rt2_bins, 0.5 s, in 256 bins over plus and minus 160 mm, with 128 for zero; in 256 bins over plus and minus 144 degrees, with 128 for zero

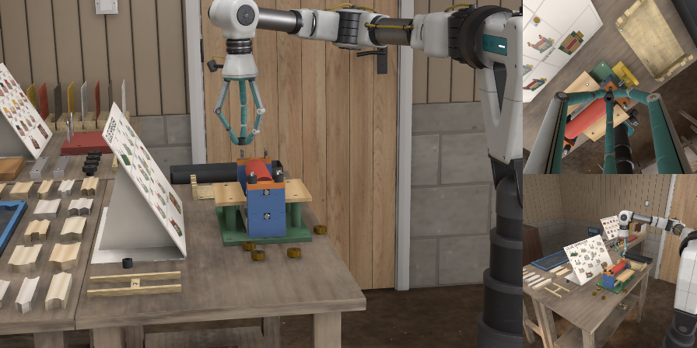R 534 -371 179, 0 0 -100, -96 -29 0, 14, tips 0 -14 199, 11 6 198, -12 7 198. Base. Camera 754 1628 588, -13 -96 -24, -99 14 -2

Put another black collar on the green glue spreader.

0 128 127 127 128 128 128 255 128 128 128 129 127 128 128 128 128 128 128 128
